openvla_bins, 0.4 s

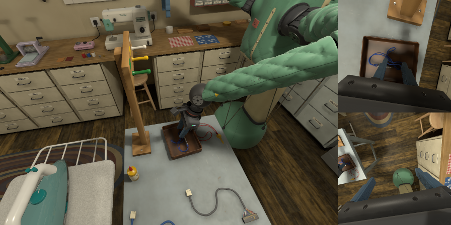R -16 -499 761, 4 68 73, -18 -72 67, 110. L 53 82 696, -30 69 66, -16 -72 68, 38. Camera 629, -4 -68 -73

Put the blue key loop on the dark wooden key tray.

129 127 128 128 128 128 255 136 82 83 129 128 128 184
